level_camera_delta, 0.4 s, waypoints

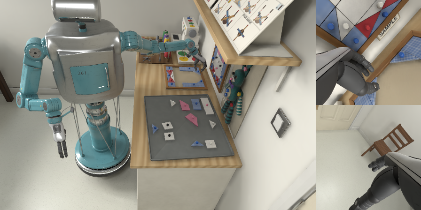R -420 940 694, 0 100 0, 30 0 -95, 96, tips 15 -12 123, 21 106 124, 4 106 125. L 376 919 1452, 0 100 0, -99 0 11, 28, tips 15 -25 125, 24 -68 126, 6 -68 126. Base. Camera 986, 4 67 74, 100 -6 0

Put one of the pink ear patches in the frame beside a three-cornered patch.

R500500500 L467491337500503501500t500501500i500500500m500500500 B500500500
